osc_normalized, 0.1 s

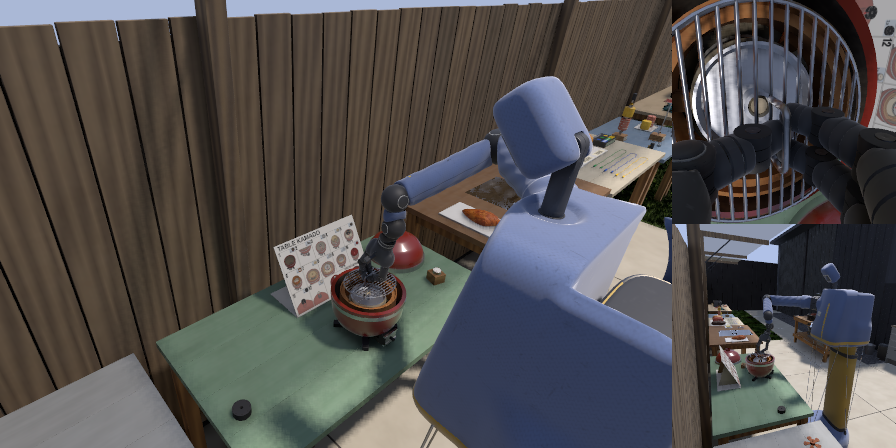R 652 -237 253, 32 -1 -95, 95 -2 32, 0, tips 0 -7 175, 15 6 177, -15 6 177. Base. Camera -162 720 1211, 62 -59 -51, -68 -74 3

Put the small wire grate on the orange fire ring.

[0.001, 0.003, -0.004, 0.002, -0.007, -0.001, 1.00, 0.000, 0.000, 0.000, 0.000, 0.000, 0.000, 0.000, 0.000, 0.000, 0.000, 0.000, 0.000]
